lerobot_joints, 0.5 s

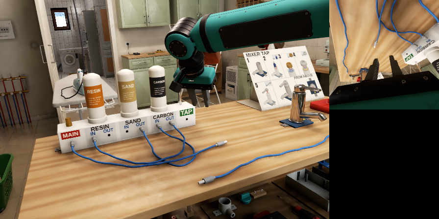R joints -48 -2 99 -29 79 86, 539 367 176, 40 -26 -88, 56 83 0, 30. Base. Camera -196 543 398, 95 -8 -30, -10 -99 -6
{"j1.pos": -47.5, "j2.pos": -2.0, "j3.pos": 98.9, "j4.pos": -28.7, "j5.pos": 79.5, "j6.pos": 85.9, "grip.pos": 28, "forward.pos": 0.0, "left.pos": 0.0, "turn_left.pos": 0.0}

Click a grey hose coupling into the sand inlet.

{"j1.pos": -49.4, "j2.pos": 4.7, "j3.pos": 103.6, "j4.pos": -44.3, "j5.pos": 90.9, "j6.pos": 115.8, "grip.pos": 28, "forward.pos": 0.1, "left.pos": 0.1, "turn_left.pos": 0.0}
